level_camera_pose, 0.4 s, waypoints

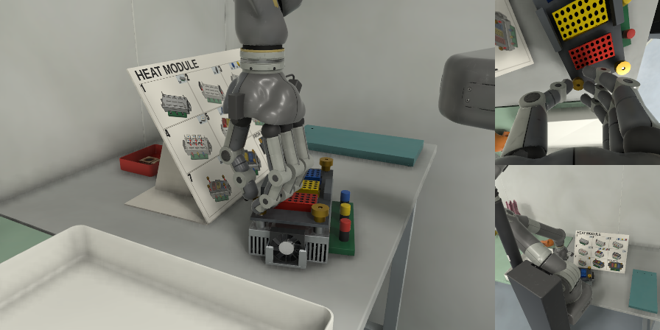R 20 253 569, 0 100 0, 79 0 -61, 18, tips 0 -20 177, 30 17 178, 0 21 179, -30 18 178. Base. Camera 361, 0 35 94, 100 0 0
R505563392500600500579500439018t500500500i500500500m500500500r500500500 B500500500

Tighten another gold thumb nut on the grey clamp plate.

R504561392500600500600500494008t500501499m500491498
